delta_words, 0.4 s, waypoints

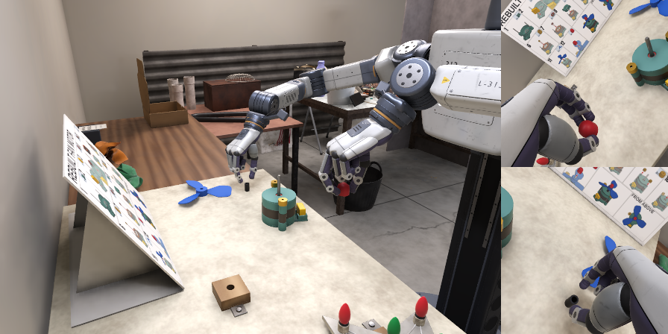R -22 418 943, 8 99 -12, -79 -1 -62, 14, tips 15 26 124, 15 67 126, 6 44 75, -10 40 66, -21 38 60. L 175 300 623, 0 100 0, 100 0 2, 17, tips 15 -31 124, 24 -63 125, 6 -63 125, -10 -43 56, -22 -42 51. Base. Camera 462, -1 38 92, 100 2 0

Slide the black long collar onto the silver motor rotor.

R right 3 down 20 near 2 close 1t500500500i500500500m500500500r500499499l500500500 L right 0 tipaway 0 close 15t501491498i499505498m500505498r500500500l501500501
